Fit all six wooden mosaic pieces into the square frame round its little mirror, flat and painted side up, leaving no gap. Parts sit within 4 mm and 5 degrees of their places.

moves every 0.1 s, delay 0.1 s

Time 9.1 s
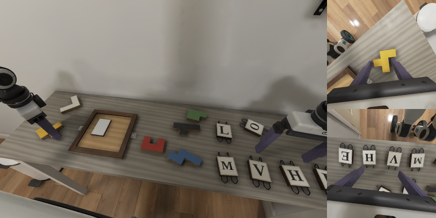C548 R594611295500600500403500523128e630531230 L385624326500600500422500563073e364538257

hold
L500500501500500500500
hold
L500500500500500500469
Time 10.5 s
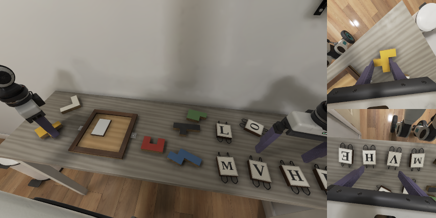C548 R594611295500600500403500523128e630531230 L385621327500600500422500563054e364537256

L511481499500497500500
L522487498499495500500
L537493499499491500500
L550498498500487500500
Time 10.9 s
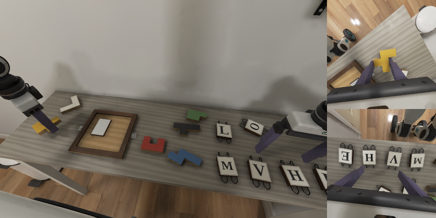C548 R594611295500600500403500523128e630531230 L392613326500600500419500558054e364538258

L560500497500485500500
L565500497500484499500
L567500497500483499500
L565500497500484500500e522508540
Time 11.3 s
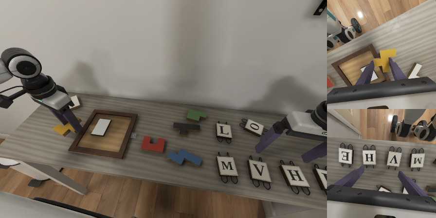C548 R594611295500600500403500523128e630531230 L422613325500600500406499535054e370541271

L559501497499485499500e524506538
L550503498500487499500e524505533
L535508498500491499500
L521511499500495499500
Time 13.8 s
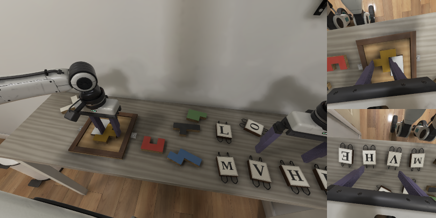C548 R594611295500600500403500523128e630531230 L446622324500600500401500516054e381547287

L500501500500500500510
hold
hold
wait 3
L500497500
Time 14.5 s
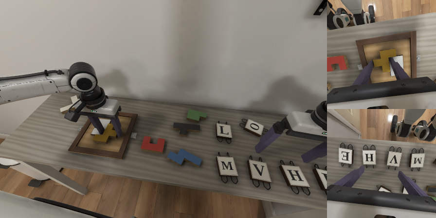C548 R594611295500600500403500523128e630531230 L446622323500600500401500516064e381547287

L500493500
L501488500500500500537
L502484500
L509485497500501500500
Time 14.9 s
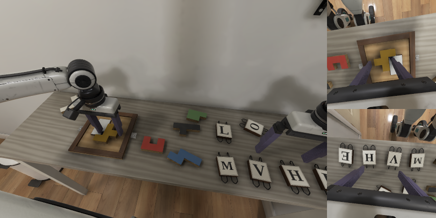C548 R594611295500600500403500523128e630531230 L446619323500600500401500516096e381545287

L519490494500503500500
L532494490500505500500
L545498486500506500500
L555500483500508500500e539504531
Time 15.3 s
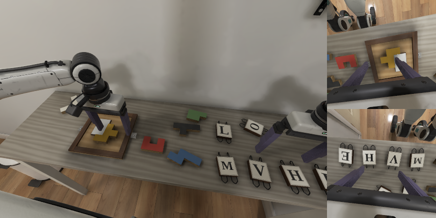C548 R594611295500600500403500523128e630531230 L457615320500600500402500521101e389547294

L562500481500509500500e548504533
L564500480500509500500e555505531
L564500479499509499500
L565500479500509499500
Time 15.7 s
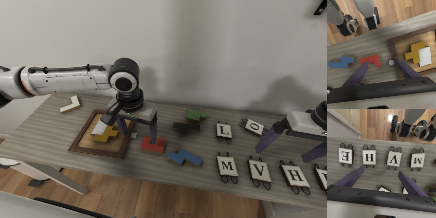C548 R594611295500600500403500523128e630531230 L484615311499600500406499534101e412549307

L565500479500509499500
L561500480500509499500
L554501483500508499500e553499504
L543504487500506499500
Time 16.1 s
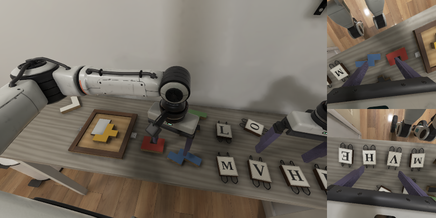C548 R594611295500600500403500523128e630531230 L513615302499600500412499547101e439550312

L530507491500504499500
L517509495
L507509498500501499500
L502506500
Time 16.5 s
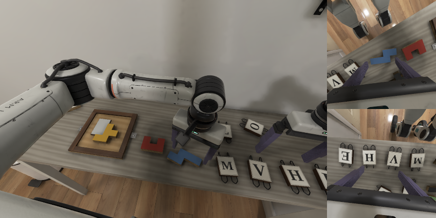C548 R594611295500600500403500523128e630531230 L522618299499600500414500550101e448552311

hold
hold
hold
L500503500
L500506499
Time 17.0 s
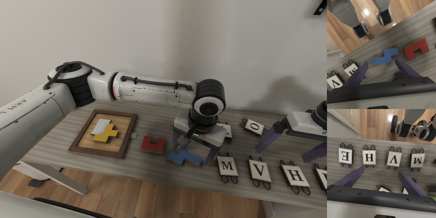C548 R594611295500600500403500523128e630531230 L522619299500600500414500551101e448552311

L499509499
L500510500
L500509500
L500507500
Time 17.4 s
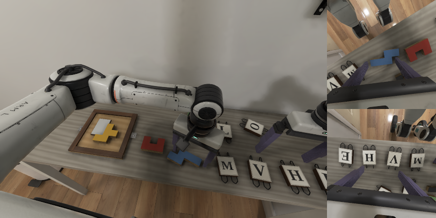C548 R594611295500600500403500523128e630531230 L522623299500600500414500551101e448554310

hold
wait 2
L500500500500500500469
hold
hold
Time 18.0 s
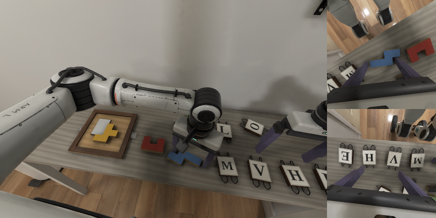C548 R594611295500600500403500523128e630531230 L522624299500600500414500551101e448555310

hold
hold
hold
L500497500
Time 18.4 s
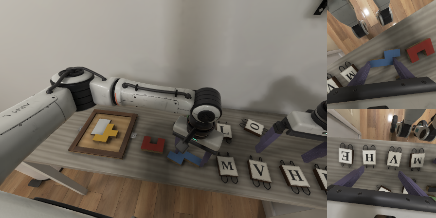C548 R594611295500600500403500523128e630531230 L522624299500600500414500551082e448555310

L500493500
L500487500
L499481500
L495480501500503500500
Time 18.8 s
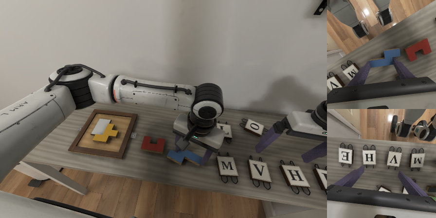C548 R594611295500600500403500523128e630531230 L522619299500600500414500551082e448552311

L489483504500506500500
L479488508500511500500
L467494511500517501500
L455498515500523501500
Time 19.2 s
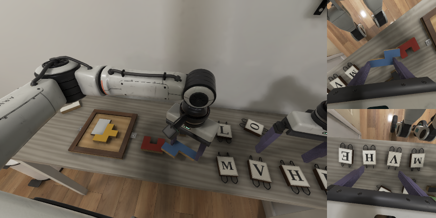C548 R594611295500600500403500523128e630531230 L510613303500600500426500568082e438549312

L447500518500528500500e445491496
L442500519500530500500e441492490
L441500519500531501500e442494485
L441500520500531501500e446493481
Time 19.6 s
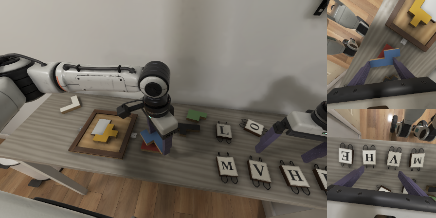C548 R594611295500600500403500523128e630531230 L489614310501600500458500591082e413547308

L441501520500531501500
L445500518500529501500
L451501516500526501500
L461503513500521501500
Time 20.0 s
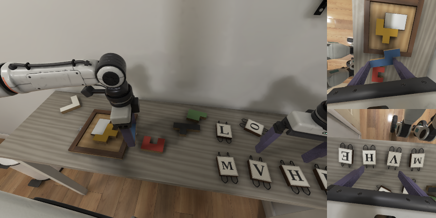C548 R594611295500600500403500523128e630531230 L463614319501600500504500600082e392544297

L473505509500514501500
L485506505500508501500
L494506503501504501500
L498504501
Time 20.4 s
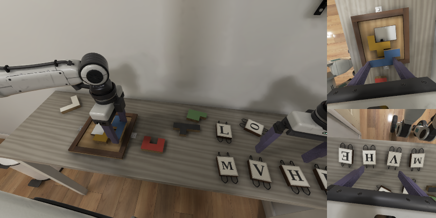C548 R594611295500600500403500523128e630531230 L457616321500600500515500599082e387544293

L500502500
hold
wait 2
L500501500
L500503501
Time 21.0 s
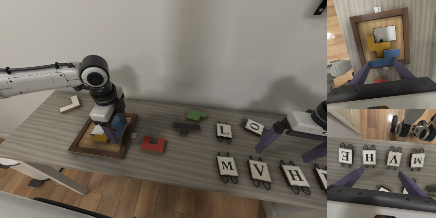C548 R594611295500600500403500523128e630531230 L457616321500600501515500599082e387545293

L500504501
L500505500
L500506500
L500506500
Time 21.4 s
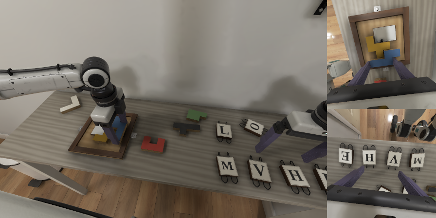C548 R594611295500600500403500523128e630531230 L457619321500600501515500599082e387545293

L501505500
L500505500
L500505500
L500505499
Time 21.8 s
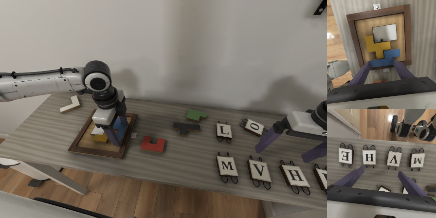C548 R594611295500600500403500523128e630531230 L457621321500600500515500599082e388546293

L500504499
hold
hold
L500501500500500500510
hold
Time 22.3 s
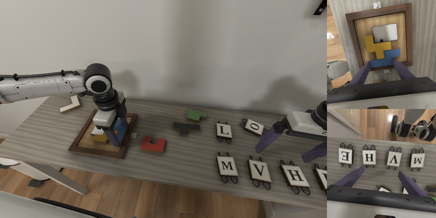C548 R594611295500600500403500523128e630531230 L457622321500600500515500599082e388547293

hold
hold
hold
hold
L500497500
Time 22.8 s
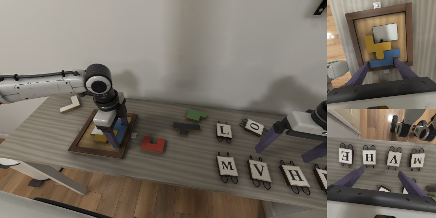C548 R594611295500600500403500523128e630531230 L457622321500600500515500599092e388547293

L500494500
L501489500500500500536
L501485500500499500500
L506485501500496500500e503492504
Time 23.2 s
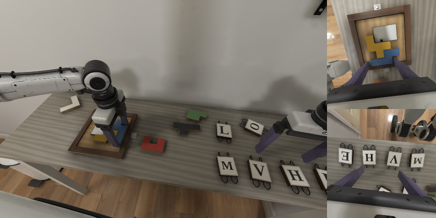C548 R594611295500600500403500523128e630531230 L457618321500600500515500599096e388545293

L514489503500490500500
L525494505499483500500
L537497507499475500500
L548499509500467500500
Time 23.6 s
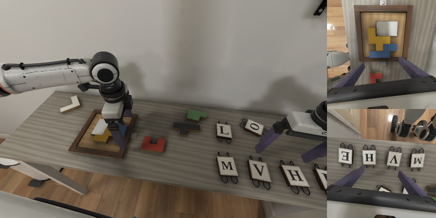C548 R594611295500600500403500523128e630531230 L471614324500600500483500599128e396545300

L555500510501462500500
L558501510501460500500e554503523
L559500510500460499500e554502518
L559500510500460499500e555503513
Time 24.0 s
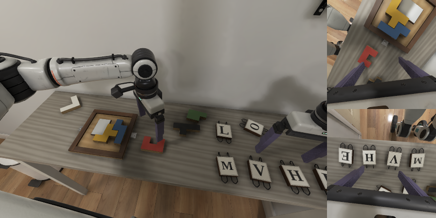C548 R594611295500600500403500523128e630531230 L492615327500600500436500577128e420547310

L558500510501459499500e557503509
L554501510501462500500e554502504
L547501509501467499500
L537503507501475499500
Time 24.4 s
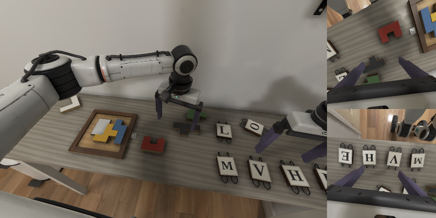C548 R594611295500600500403500523128e630531230 L516615331499600499405500531128e443548312

L524507505501483499500
L513509503501490499500
L505509502
L502505501
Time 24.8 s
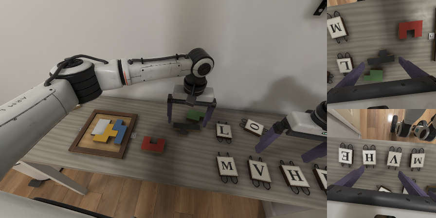C548 R594611295500600500403500523128e630531230 L523619332500600500401500514128e451550311

L501502501
L500501500500500500500
hold
hold
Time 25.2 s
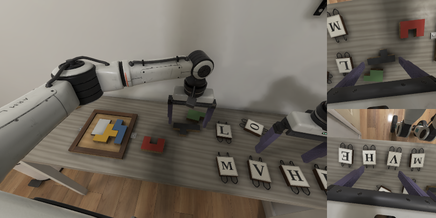C548 R594611295500600500403500523128e630531230 L523619332500600500401500514128e451550311

L500502499
L500505499
L499509499
L499510499
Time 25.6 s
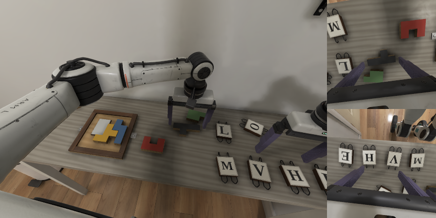C548 R594611295500600500403500523128e630531230 L523622332500600500401500514128e451551311

L500509500
L500507501
L500504500
hold
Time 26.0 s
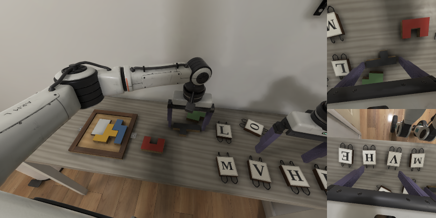C548 R594611295500600500403500523128e630531230 L523624332500600500401500514128e451553310

hold
L500500500500500500470
hold
hold
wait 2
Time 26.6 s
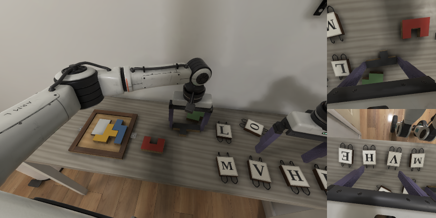C548 R594611295500600500403500523128e630531230 L523624332500600500401500514110e451553310

hold
L500497500
L500492500
L500486500
L500481500
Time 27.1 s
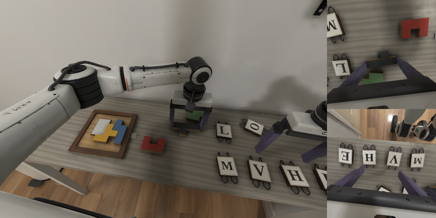C548 R594611295500600500403500523128e630531230 L523622332500600500401500514110e451551311

L497480499500503500500
L492483498499508500500e490488503
L485488496499516500500
L479494493500525500500
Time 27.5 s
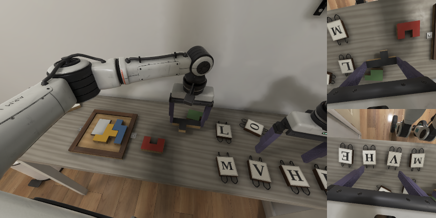C548 R594611295500600500403500523128e630531230 L520614331500600500404500527110e447547312

L473499491500532500500
L467501490500537501500
L465500489499539501500
L464500489499540501500e464496497
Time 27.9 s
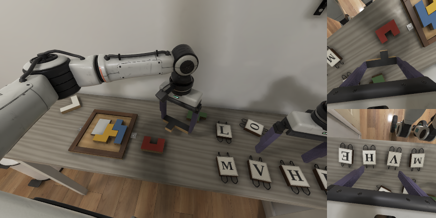C548 R594611295500600500403500523128e630531230 L508613327500600501426500567110e432547312

L464500489499541500500e463496495
L464500489500541500500e463496493
L464500489500541501500
L465500489500541501500
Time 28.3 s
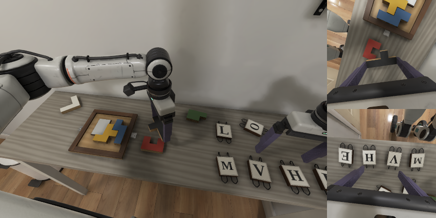C548 R594611295500600500403500523128e630531230 L490613322501600501486499599110e416545309

L465500489499541501500
L464500489499541500500
L464500489500541500500
L465500489500541500500
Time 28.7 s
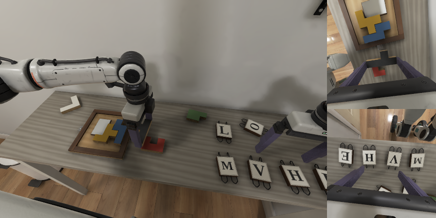C548 R594611295500600500403500523128e630531230 L477613318501600500539500592110e400545302

L465500489500541501500e470493481
L464500489500541501500e469492478
L464500489500541501500
L464500489499541500500
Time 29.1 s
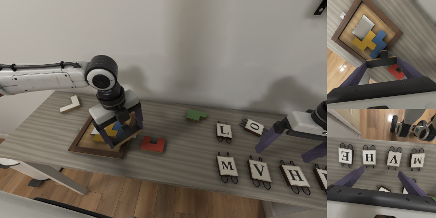C548 R594611295500600500403500523128e630531230 L459613313500600501589499545110e386542293

L467501490499539500500
L471501491500535500500
L477502492500527501500
L483505495500519501500
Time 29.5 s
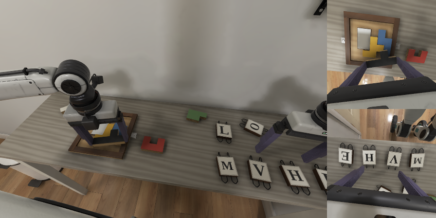C548 R594611295500600500403500523128e630531230 L447614309501600500600499496110e376541282

L490507498500511500500
L496506499500505500500
L499504499
hold
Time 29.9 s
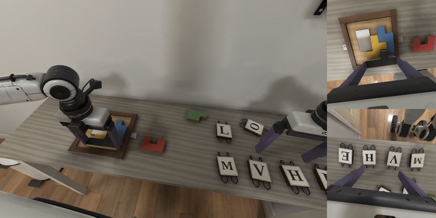C548 R594611295500600500403500523128e630531230 L444616308500600500599500485110e375542279

hold
hold
L500500501
L501501502
L501502502
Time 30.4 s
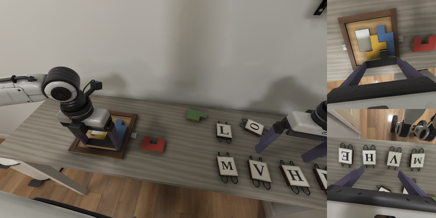C548 R594611295500600500403500523128e630531230 L444617308500600500599500485110e375542279

L500502501
L500503501
L500505500
L500505500
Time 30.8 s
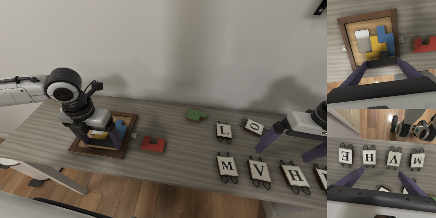C548 R594611295500600500403500523128e630531230 L444618309500600500599500485110e375542280

L500505500
L500505500
L500506500
L500505500
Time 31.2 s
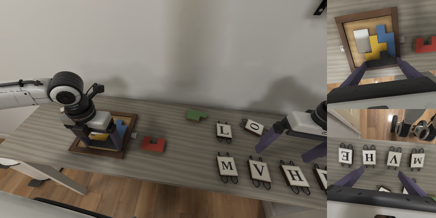C548 R594611295500600500403500523128e630531230 L444621309500600500599500485110e375543280

L500505500
L501504500
hold
hold
